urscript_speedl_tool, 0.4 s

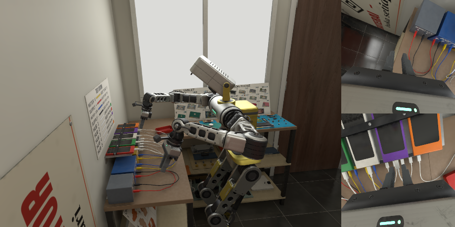R -233 556 1310, -35 94 -2, -7 0 100, 20. L -65 534 779, -42 90 -9, -22 0 97, 21. Base. Camera 740, -2 34 94, 100 6 0

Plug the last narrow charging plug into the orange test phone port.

speedl(in_tool([0.061, 0.196, -0.040, -0.16, 0.26, 0.41]), a=5) # right
rq_move(210) # right
speedl(in_tool([0.000, 0.000, 0.000, 0.00, 0.00, 0.00]), a=5) # left
rq_move(207) # left
set_base([0.000, 0.000, 0.000])
